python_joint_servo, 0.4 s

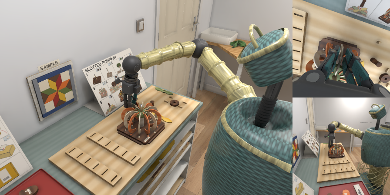R joints 110 33 88 111 -75 -91 -102, 646 -13 141, 7 0 -100, 0 -100 0, 19. Torso joints 462. Camera 37 721 803, 48 -69 -54, -82 -58 2
arm.servo_j([1.922, 0.577, 1.528, 1.945, -1.310, -1.587, -1.776])
arm.gripper.move(0.019)
torso.move(0.462)

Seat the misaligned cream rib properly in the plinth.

arm.servo_j([1.917, 0.580, 1.522, 1.951, -1.319, -1.580, -1.773])
arm.gripper.move(0.016)
